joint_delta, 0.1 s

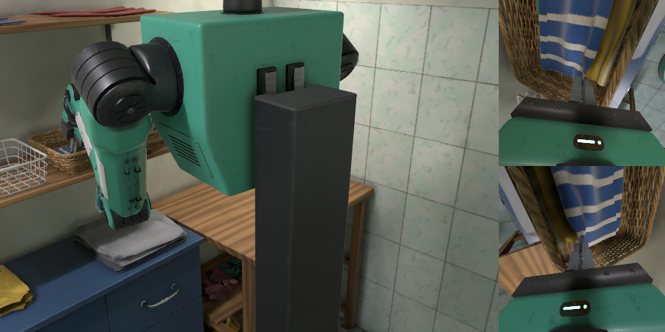R joints 39 8 -23 85 15 -91 -75, 742 -143 395, 47 8 -88, 87 13 47, 4. L joints 30 -12 -7 92 -15 -97 -76, 700 133 392, 46 6 -89, -88 -14 -46, 4. Torso joints 939. Base. Camera -670 557 894, 73 -57 -38, -62 -78 0

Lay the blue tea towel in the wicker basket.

R501499501498499495504515 L501499500498500495500515 B500500500
